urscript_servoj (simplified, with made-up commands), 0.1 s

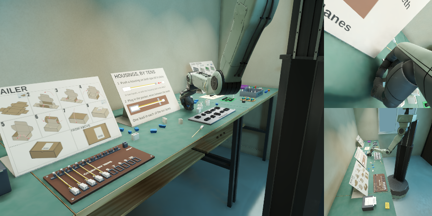R joints 82 23 70 -7 -53 -17, 156 -662 784, -28 -12 -95, 37 -93 0, 0, tips 23 46 128, 25 66 131, 8 53 83, -13 48 74. Torso joints 674. Base. Camera 427 632 1157, -7 -96 -26, -100 8 -2
servoj([1.4244, 0.3940, 1.2294, -0.1216, -0.9240, -0.3048])
rq_move(255)
set_thumb([0.023, 0.046, 0.128])
set_index([0.025, 0.066, 0.131])
set_middle([0.008, 0.053, 0.083])
set_ring([-0.013, 0.048, 0.074])
set_torso([0.674])
set_base([0.000, 0.000, 0.0000])

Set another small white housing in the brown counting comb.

servoj([1.4247, 0.3845, 1.3417, -0.0902, -1.0209, -0.3548])
set_thumb([0.023, 0.052, 0.125])
set_index([0.026, 0.062, 0.128])
set_middle([0.008, 0.053, 0.079])
set_ring([-0.013, 0.049, 0.071])
set_base([0.000, 0.000, -0.0001])
